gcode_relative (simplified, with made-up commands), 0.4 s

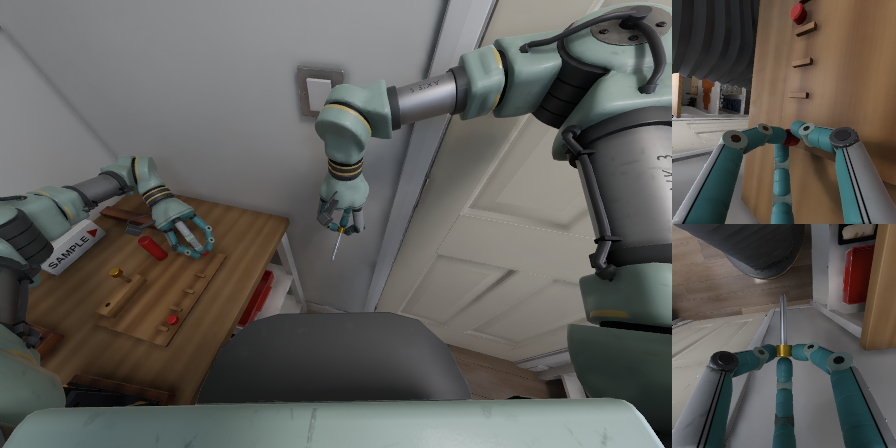R 427 -20 158, -1 0 -100, 80 60 -1, 9, tips 0 -17 146, 15 9 146, -2 2 139. L 436 352 48, -52 -52 -68, -34 85 -40, 10, tips 0 17 146, 5 -3 141, -11 -10 145. Base. Camera 104 1 551, 64 -1 -77, -1 -100 0

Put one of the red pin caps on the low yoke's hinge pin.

T1 G91 G1 X0.0 Y0.0 Z0.0 A0.0 B0.0 C0.0 S0.0
T2 G91 G1 X-2.7 Y4.4 Z47.6 A-10.4 B-18.1 C-13.3 S0.0
T2 M100 (index) 0.6 -0.2 1.2
T2 M100 (middle) -0.7 1.1 0.1
